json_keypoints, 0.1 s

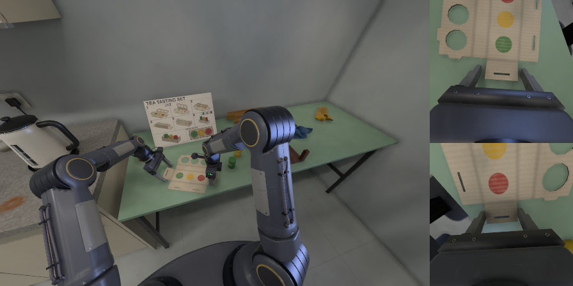R 463 -134 24, 0 2 -100, 91 -42 -1, 72. L 566 93 19, -21 -45 -87, -91 41 0, 88. Camera 53 -24 671, 70 -21 -69, -29 -96 0
{"right": {"points": [462.9, -135.7, 144.3, 421.3, -114.7, 24.6, 504.8, -152.9, 24.1]}, "left": {"points": [591.4, 147.3, 122.8, 517.3, 115.2, 19.0, 615.5, 70.7, 18.6]}}

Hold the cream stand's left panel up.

{"right": {"points": [471.0, -116.2, 146.5, 427.2, -113.9, 27.7, 500.8, -147.6, 27.5]}, "left": {"points": [591.5, 147.1, 122.8, 517.4, 115.1, 18.9, 615.6, 70.5, 18.6]}}
